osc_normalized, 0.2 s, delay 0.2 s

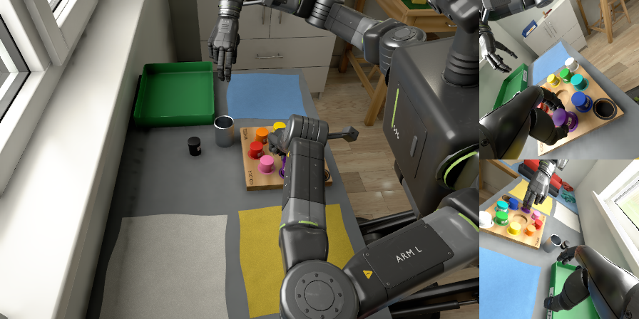R 490 -360 142, 0 0 -100, 26 97 0, 78, tips 15 0 124, 24 93 126, 6 94 126, -10 40 66, -21 39 59. L 341 -57 63, 0 0 -100, -10 99 0, 27, tips 14 -24 124, 23 -67 126, 6 -65 125, -11 -43 56, -22 -42 51. Base. Camera 476 502 687, -1 -67 -74, -100 1 0

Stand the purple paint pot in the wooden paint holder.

[0.000, 0.000, 0.000, 0.000, 0.000, 0.000, -0.62, 0.000, 0.000, 0.000, 0.000, 0.000, 0.000, 0.000, 0.000, 0.000, 0.000, 0.000, 0.000, 0.000, 0.000, 0.000, 0.000, 0.001, -0.033, 0.000, 0.000, 0.000, 0.75, 0.000, 0.000, 0.000, 0.000, 0.000, 0.000, 0.000, 0.000, 0.000, 0.000, 0.000, 0.000, 0.000, 0.000, 0.000, 0.000, 0.000, 0.000]
